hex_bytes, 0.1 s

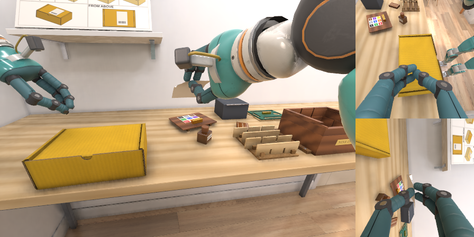R 33 39 315, -35 28 89, -4 -96 29, 0, tips 0 -8 145, 12 6 147, -12 6 147. L -272 103 330, 63 77 3, 4 1 -100, 0, tips 0 4 145, 12 -4 146, -12 -6 146. Base. Head -10 22. Camera 1056, 0 37 93, 100 0 0

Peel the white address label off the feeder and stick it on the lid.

9257CB833800800800FEE800800800800800800800800800800800800800800800FFE800800800800800800800800800800800800800800
